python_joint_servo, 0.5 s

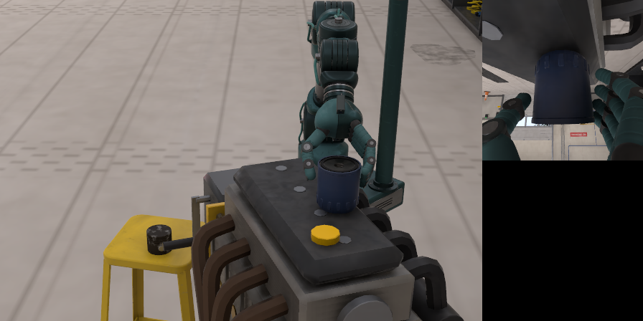R joints -42 31 62 0 41 -90, 613 544 1197, 52 48 -71, -68 73 0, 84, tips 0 -53 144, 35 48 146, 12 50 147, -12 49 146, -35 48 147. Camera 1616 1356 1803, -62 -67 -41, -73 68 0
arm.servo_j([-0.741, 0.547, 1.085, -0.006, 0.724, -1.569])
arm.gripper.move(0.084)
arm.move_thumb(0.000, -0.053, 0.144)
arm.move_index(0.035, 0.048, 0.146)
arm.move_middle(0.012, 0.050, 0.147)
arm.move_ring(-0.012, 0.049, 0.146)
arm.move_little(-0.035, 0.048, 0.147)

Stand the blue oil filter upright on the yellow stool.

arm.servo_j([-0.740, 0.570, 1.072, -0.006, 0.710, -1.570])
arm.gripper.move(0.061)
arm.move_thumb(0.000, -0.030, 0.143)
arm.move_index(0.035, 0.035, 0.146)
arm.move_middle(0.012, 0.037, 0.146)
arm.move_ring(-0.012, 0.036, 0.146)
arm.move_little(-0.035, 0.035, 0.146)
